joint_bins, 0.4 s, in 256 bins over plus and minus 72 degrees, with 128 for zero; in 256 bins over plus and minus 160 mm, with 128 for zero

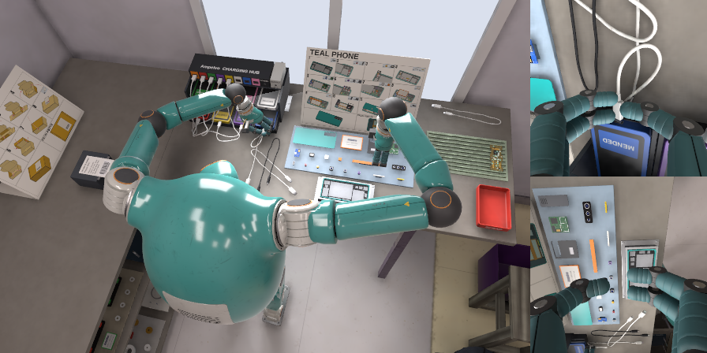R joints 48 99 -40 113 -79 86 29, 357 -427 195, 0 0 -100, -100 -1 0, 18, tips 0 -18 129, 12 17 130, -12 17 131. L joints 69 29 -62 77 -101 72 141, 492 -4 25, -1 -33 -94, 8 94 -33, 3, tips 0 10 129, 12 -9 131, -12 -11 132. Torso joints 485. Base. Camera -353 -322 1348, 44 18 -88, 21 -97 -9

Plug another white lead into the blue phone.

128 128 128 128 128 128 128 37 128 128 128 128 128 128 128 128 128 128 128 128 129 128 128 129 0 128 127 127 128 129 127 128 128 128 128 128 128 128
